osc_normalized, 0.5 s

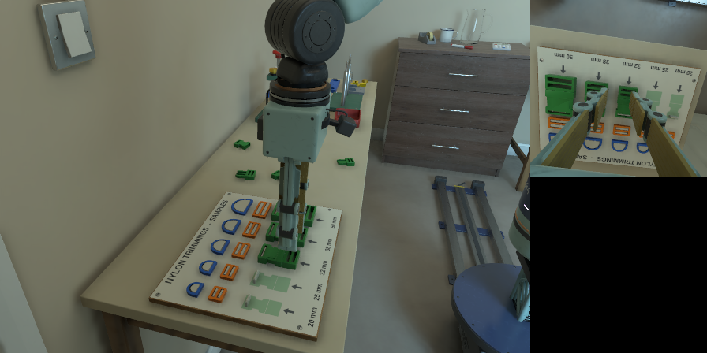R 717 592 68, 1 1 -100, 0 100 1, 44. Camera 605 1147 484, 24 -84 -48, -96 -28 1

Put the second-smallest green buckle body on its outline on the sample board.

[0.332, -0.611, 0.005, 0.002, 0.008, -0.084, 0.50]
